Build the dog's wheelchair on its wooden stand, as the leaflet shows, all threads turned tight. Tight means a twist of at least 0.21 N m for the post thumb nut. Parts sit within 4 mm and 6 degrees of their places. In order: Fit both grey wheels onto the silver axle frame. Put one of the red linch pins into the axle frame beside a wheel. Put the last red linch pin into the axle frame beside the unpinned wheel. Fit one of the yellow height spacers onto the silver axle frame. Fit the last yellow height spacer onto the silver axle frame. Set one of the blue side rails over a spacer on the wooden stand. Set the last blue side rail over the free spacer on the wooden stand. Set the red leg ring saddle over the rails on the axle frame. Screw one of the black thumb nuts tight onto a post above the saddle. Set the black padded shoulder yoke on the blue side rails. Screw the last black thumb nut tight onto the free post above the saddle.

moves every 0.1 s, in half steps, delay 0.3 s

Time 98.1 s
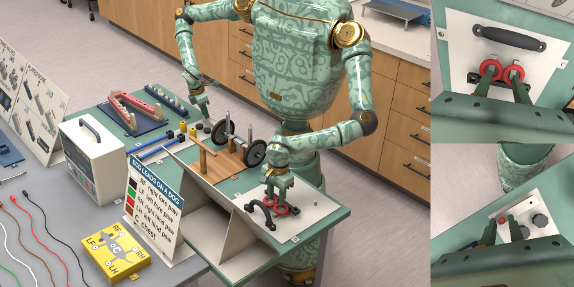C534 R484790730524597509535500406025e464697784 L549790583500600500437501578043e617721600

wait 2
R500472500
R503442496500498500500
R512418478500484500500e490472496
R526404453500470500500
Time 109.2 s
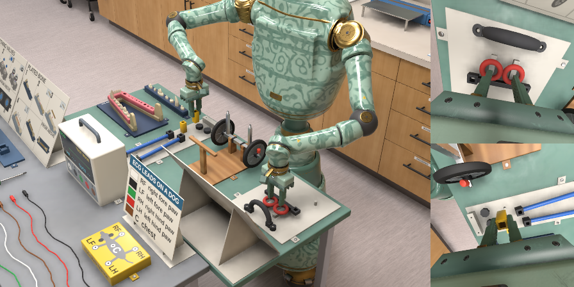C534 R476765694500600499421499439021e456694762 L549790583500600500437501578043e617721600

R593456422
R599478414500498500500
R599488410
R599490410
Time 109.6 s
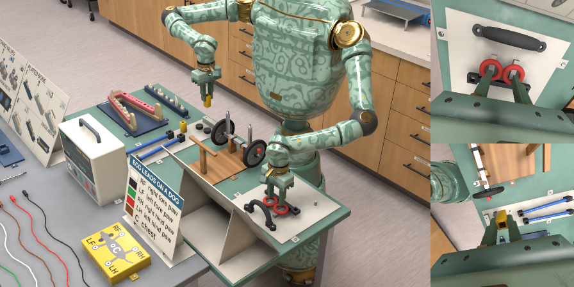C534 R490744685500600500421500439021e453685746 L549790583500600500437501578043e617721600

R597492412
R590498421
R577504433
R552514456
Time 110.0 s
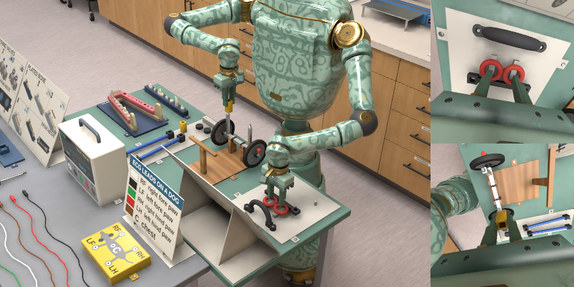C534 R511741666499600501421500438021e460681716 L549790583500600500437501578043e617721600

R526520478
R507516491
R502506498
hold
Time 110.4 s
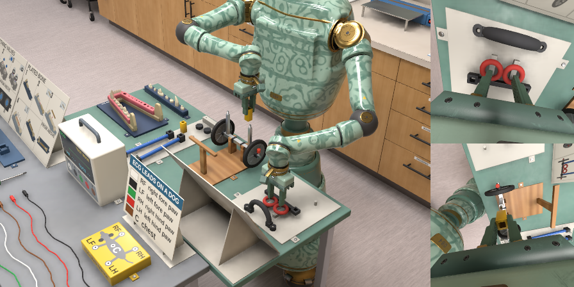C534 R527742652499600501421500438021e472681697 L549790583500600500437501578043e617721600

hold
hold
hold
hold
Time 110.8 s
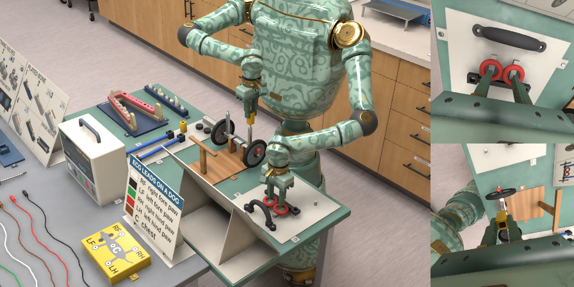C534 R528744651500600500421500438021e473683696 L549790583500600500437501578043e617721600

R500500500
R498502500
R498504500
R498506502
R500508502e500514502
R502510500
R502510500
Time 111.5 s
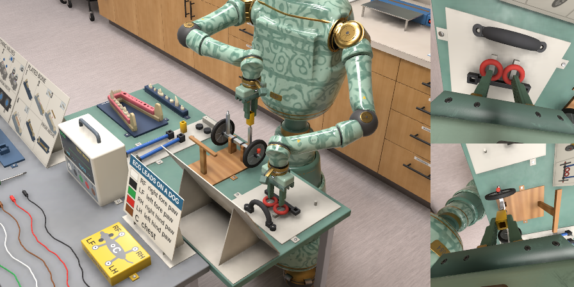C534 R528745651500600500421500438021e473683697 L549790583500600500437501578043e617721600

R500510500
R500510502
R500510502
R500508502
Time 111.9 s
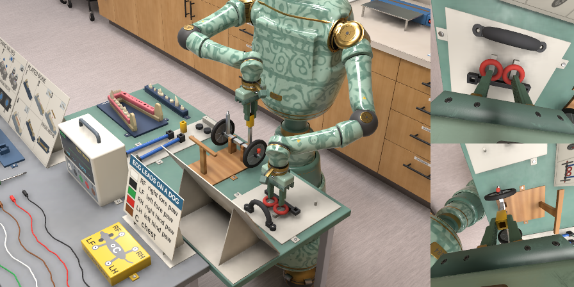C534 R528747651500600500421500438021e473686697 L549790583500600500437501578043e617721600

R502508500
R502508500
hold
hold
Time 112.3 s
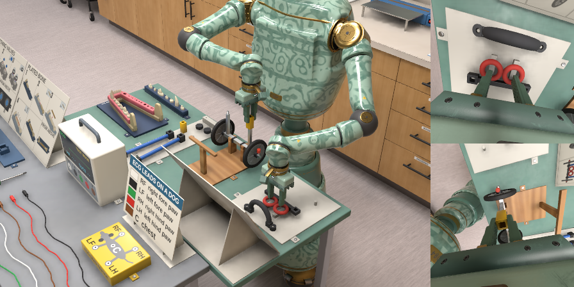C534 R528749651500600500421500438021e473687697 L549790583500600500437501578043e617721600

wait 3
R500498502
hold
hold
R502510502
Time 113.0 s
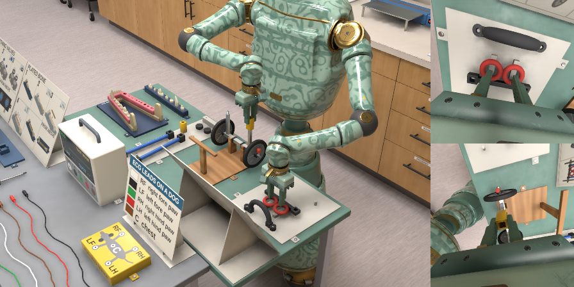C534 R528750651500600500421500438021e473688697 L549790583500600500437501578043e617721600

R502526502
R500544500
R500558500
R500560502
R502556502
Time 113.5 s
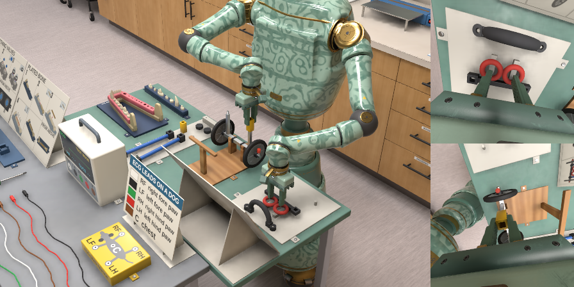C534 R528753651500600500421500438021e474690697 L549790583500600500437501578043e617721600

R500546500
R500536500
R502524502e507524507
R502516502 Le499506504
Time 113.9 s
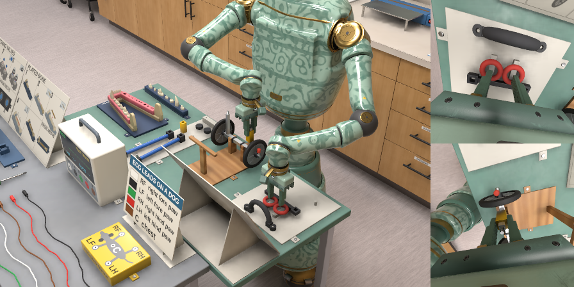C534 R528765651500600500421500438021e475699699 L549790583500600500437501578043e617721600

R500508500
hold
hold
hold
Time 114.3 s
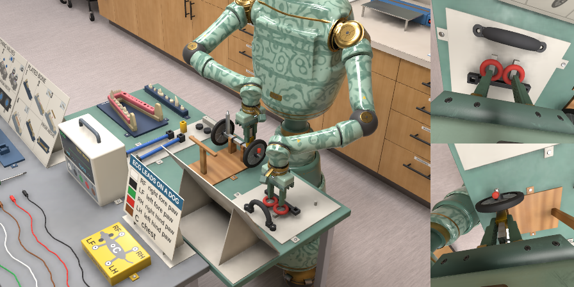C534 R528771651500600500421500438021e477704700 L549790583500600500437501578043e617721600

hold
R500498502500500500510
R500494502500500500507
R500476502
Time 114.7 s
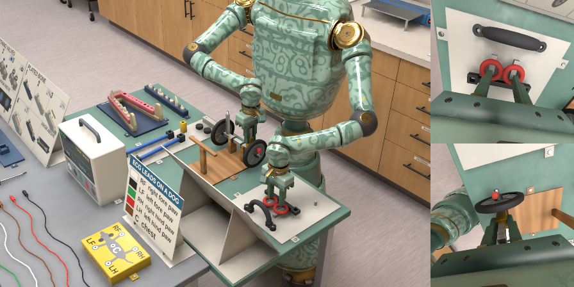C534 R528772651500600500421500438021e477704700 L549790583500600500437501578043e617722601

R500452500
R498416502
R490394511500500500505
R458416538
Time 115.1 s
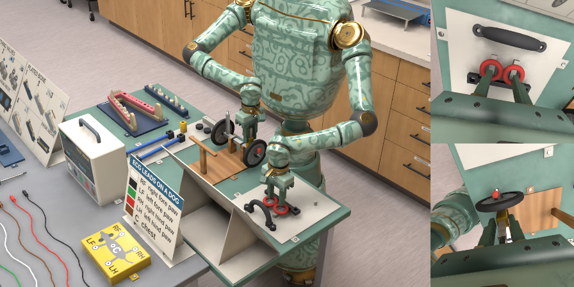C534 R528770651500600500421500438028e476703700 L549790583500600500437501578043e617722600

R423454567
R403482586e430486610
R399496589e440502624
R403514588e453512630
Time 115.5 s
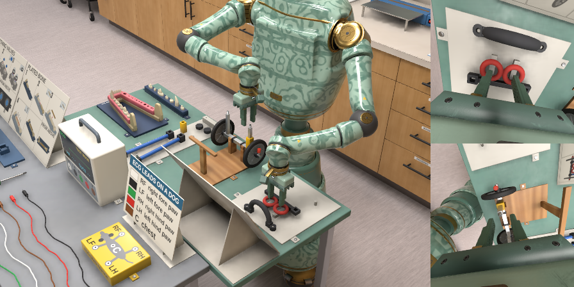C534 R524751654500600499421499438033e470689701 L549790583500600500437500578043e617722600

R405530588e467518632
R407546586e481524633
R410558581
R414564580
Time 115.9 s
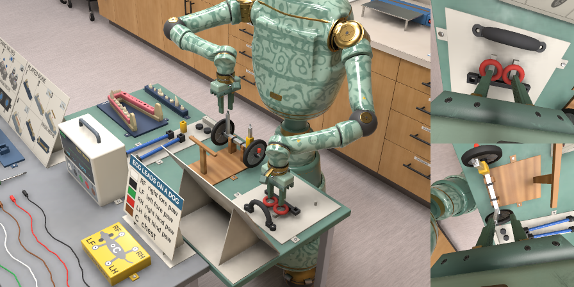C534 R503750672500600499421499438033e457688727 L549790583500600500437501578043e617722601

R417566578
R417566578502500500500
R417566576
R424562571
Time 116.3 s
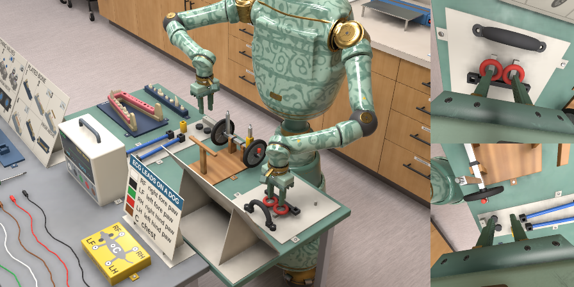C534 R486760687500600499421500438033e455693755 L549790583500600500437501578043e617722601

R438554559
R460542538
R481532517
R495516505
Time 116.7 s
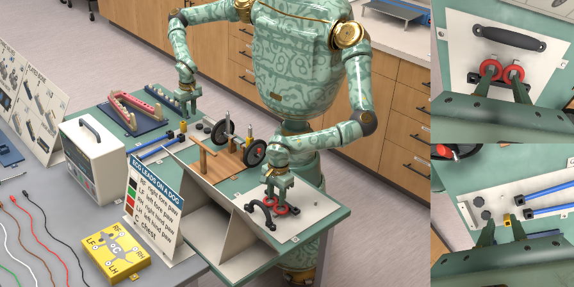C534 R468774704501600500421501438033e458695772 L549790583500600500437501578043e617722601

R500504500
hold
hold
hold
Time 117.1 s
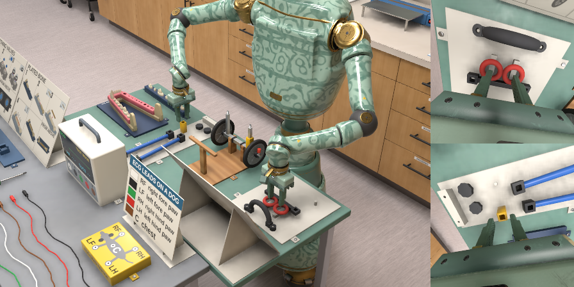C534 R460783711500600500421500438033e460696775 L549790583500600500437501578043e617722601

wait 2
R500510500
R502522500
R502528502
R500528502
R500522500
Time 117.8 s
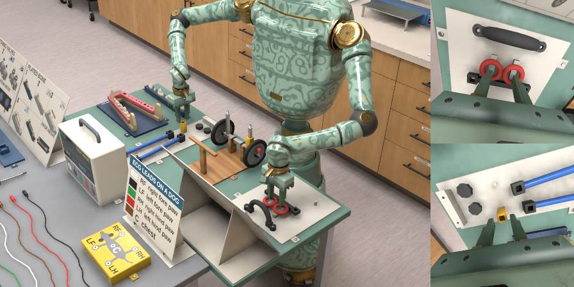C534 R460785710500600500421500438033e460696775 L549790583500600500437501578043e617722601

R502514500
hold
hold
R500498500500498500466
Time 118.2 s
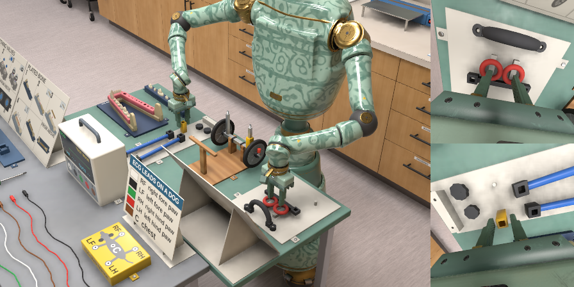C534 R460790711500600500421500438033e460699773 L549790583500600500437501578043e617722601

hold
R500500500
hold
hold
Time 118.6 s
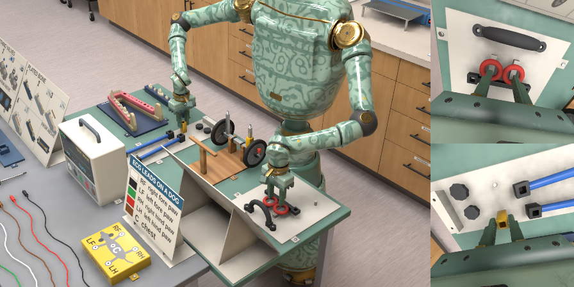C534 R460790711500600500422500438026e460700773 L549790583500600500437501578043e617722601

hold
R500472500
R502442498
R519416485
R535402471
R549398457
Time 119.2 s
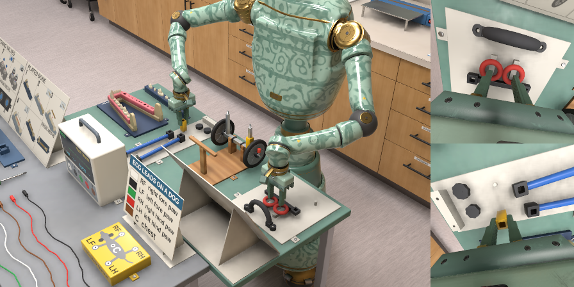C534 R460786710500600500422500438021e460699774 L549790583500600500437501578043e617722601

R559404449
R563406445e479474444
R563408445e478468434
R572414443e478466420
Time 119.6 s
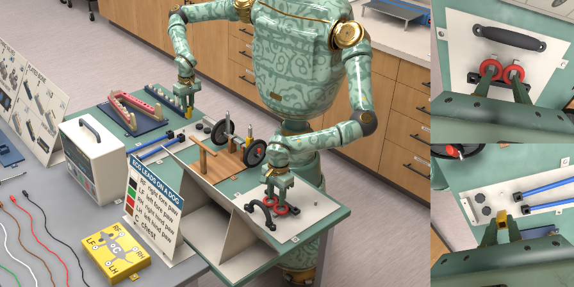C534 R467769705500600500422500438021e458692773 L549790583500600500437501578043e617722601

R580426442
R591444439
R597462438
R592482446
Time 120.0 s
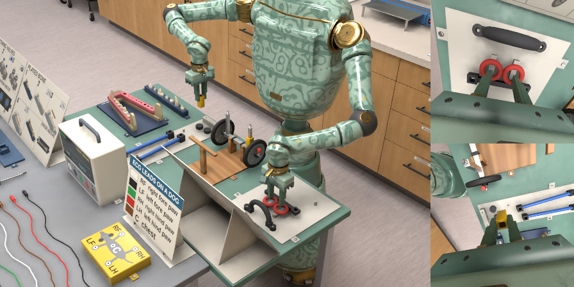C534 R483747692500600500422500437021e454686759 L549790583500600500437501578043e617722601

R578498458
R551512472
R525520486
R509514495
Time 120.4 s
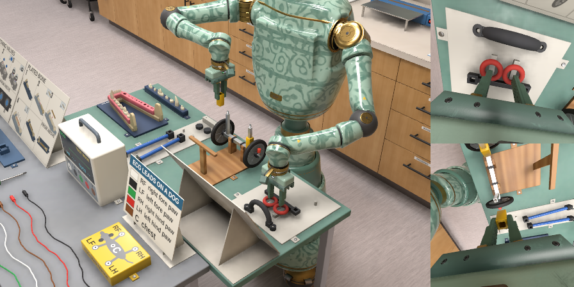C534 R503741680500600501422500437021e454681735 L549790583500600500437501578043e617722601

R502504500
hold
hold
hold
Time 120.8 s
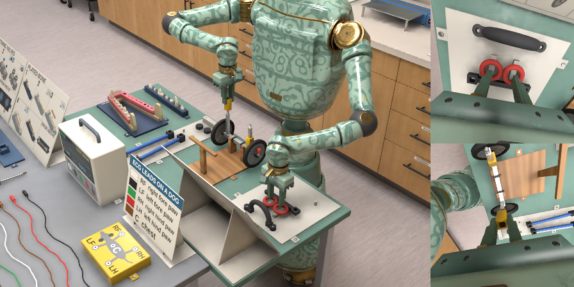C534 R508744677500600501422501437021e456683726 L549790583500600500437501578043e617722601

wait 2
R500500500
R498502500
R498504500
R500506500
R502510500
R502510500
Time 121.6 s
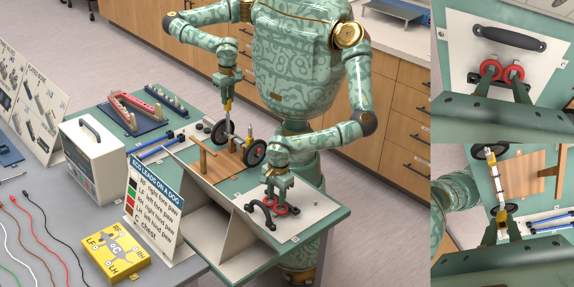C534 R507744677500600500422500437021e456683727 L549790583500600500437501578043e617722601

R500510500498500502500
R500510500
R500510502
R500508502
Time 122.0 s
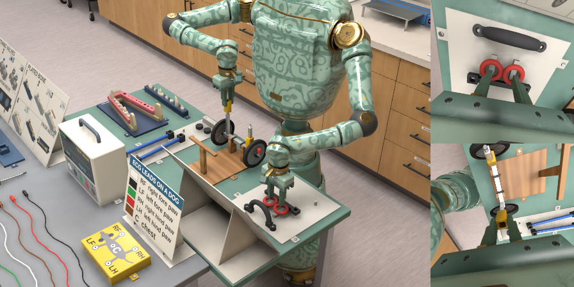C534 R508746677500600501422501437021e456685727 L549790583500600500437501578043e617722601

R502508500
R502510500
R500508500
hold
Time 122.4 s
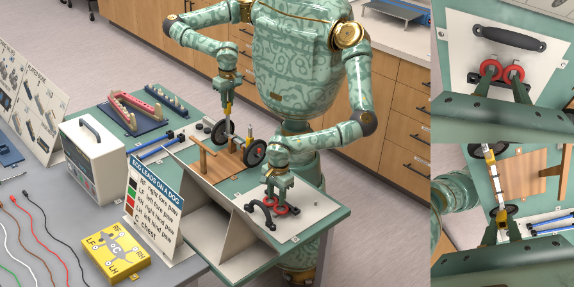C534 R507748677500600500422499437021e456686727 L549790583500600500437501578043e617722601

hold
hold
R502512500
R502528500
R502546502e507542507
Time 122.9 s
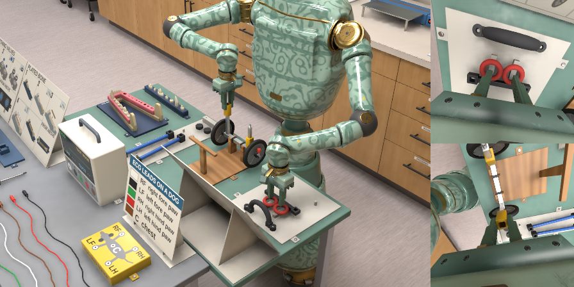C534 R507750677500600500422499437021e456687727 L549790583500600500437501578043e617722601

R500556502
R500560502
R500556500
R502546500
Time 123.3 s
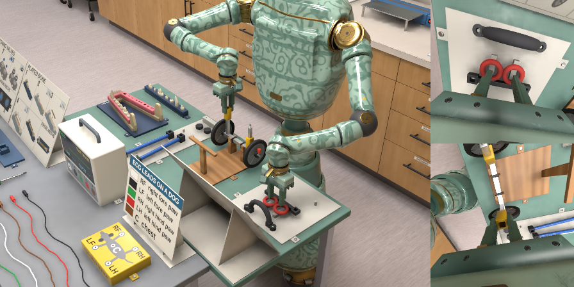C534 R508754677500600500422500437021e457692727 L549790583500600500437501578043e617722601

R502534500500500500500
R500524502
R500516502
hold
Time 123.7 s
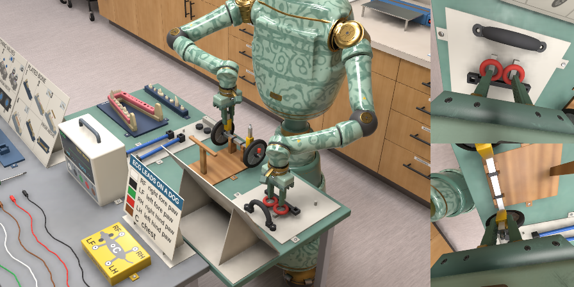C534 R508768677500600500422500437021e459701729 L549790583500600500437501578043e617722601

hold
hold
R500500500500500500510
R500496500500500500507
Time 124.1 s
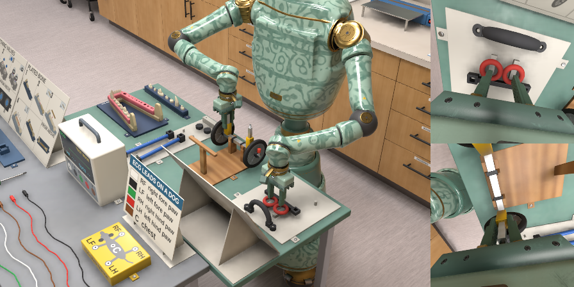C534 R507772677500600500422500437021e460703729 L549790583500600500437501578043e617722601

R500480500
R497460504500500500508
R482442525500506500500
R460440546500518500500
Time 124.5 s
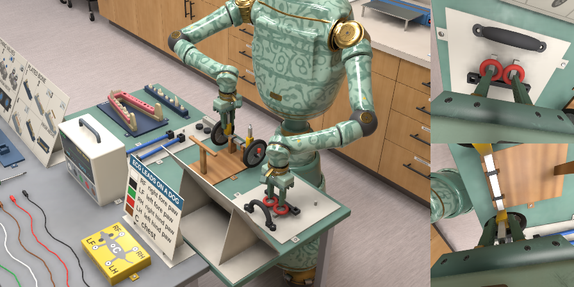C534 R507771677500600500422500437028e460703729 L549790583500600500437501578043e617722601

R435476550500542500500
R416516541500564500500
R412542531500576500500
R416552521500580500500
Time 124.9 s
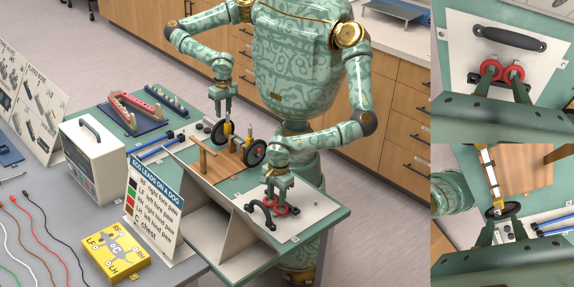C534 R501760683500600499416499445036e456695735 L549790583500600500437500578043e617722601

R418556517500580500500
R417554515500580500500
R417554515500580500500
R421554516500578500500
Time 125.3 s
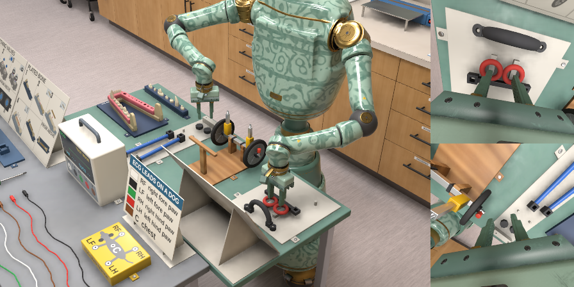C534 R483769689500600500400500499036e455695752 L549790583500600500437501578043e617722601

R429548515500568500500
R444542511500554502500
R465536507500534502500
R485528504500516500500
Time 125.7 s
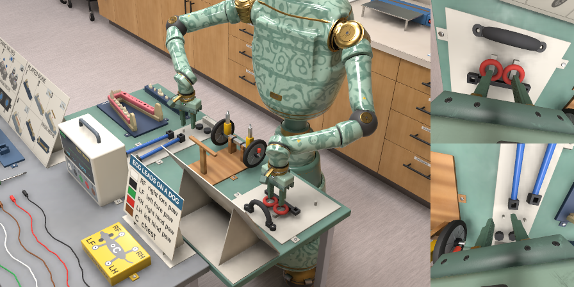C534 R467780691501600500413501550036e456699758 L549790583500600500437501578043e617722601

R496514501
hold
R502498500498500502500
hold
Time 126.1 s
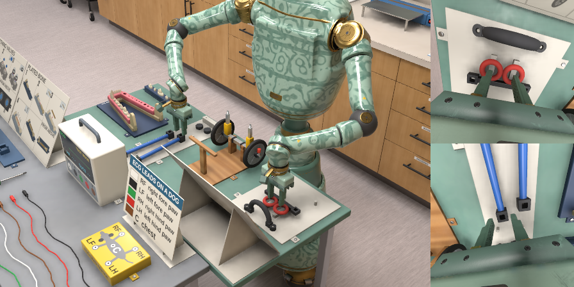C534 R459788693501600500431500572036e457701758 L549790583500600500437501578043e617722601

R502498500500500500500
R500500500
hold
hold
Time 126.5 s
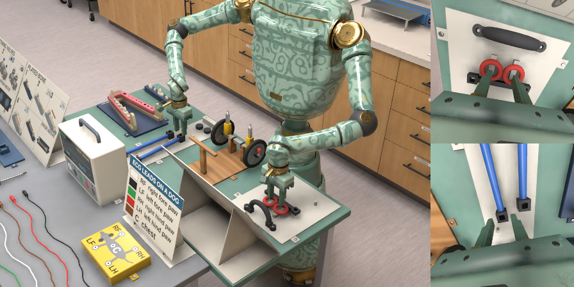C534 R459788693500600499431501573036e457702758 L549790583500600500437501578043e617722601

hold
R500510500
R500522500
R500530500
R500530500
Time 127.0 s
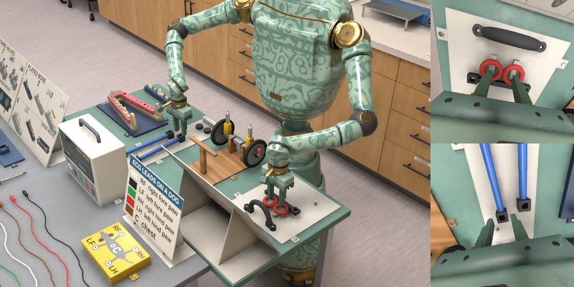C534 R459788693500600500431500573036e457702758 L549790583500600500437501578043e617722601

R502524500
R500514500
R500506500
hold
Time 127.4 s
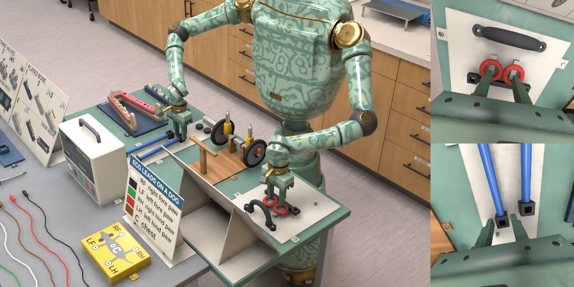C534 R458794693500600500431500573036e458705756 L549790583500600500437501578043e617722601

hold
R502498500500500500463
hold
hold
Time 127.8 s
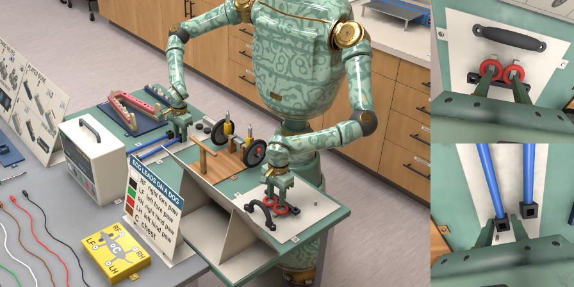C534 R458796693500600500431501573036e459706756 L549790583500600500437501578043e617722601

hold
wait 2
R500472500
R504442499
R520414491
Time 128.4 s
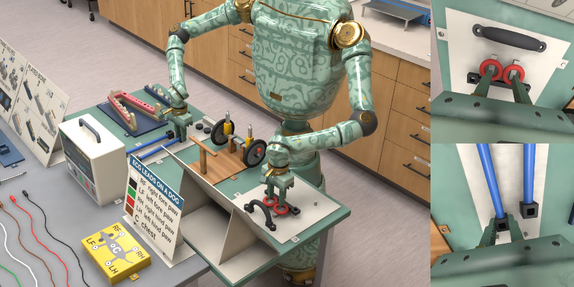C534 R459796693500600500431501573025e459706756 L549790583500600500437501578043e617722601

R537396486500502500500
R548388481
R554392478500504500500
R561394475
